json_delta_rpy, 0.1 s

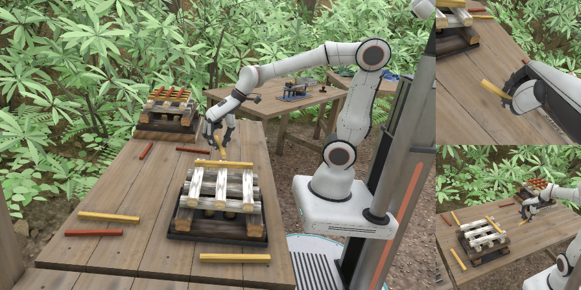R 511 -68 82, -7 -2 -100, 96 27 -8, 13, tips 21 51 176, 33 85 178, 9 84 178, -14 59 81, -31 59 74. Base. Camera 493 1058 600, 2 -91 -42, -100 -5 6

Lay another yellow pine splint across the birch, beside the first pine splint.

{"arm": {"position": {"x": -0.8, "y": 18.1, "z": 10.7}, "rotation": {"roll": 0.1, "pitch": -0.1, "yaw": 4.1}, "grip": 0.00}}
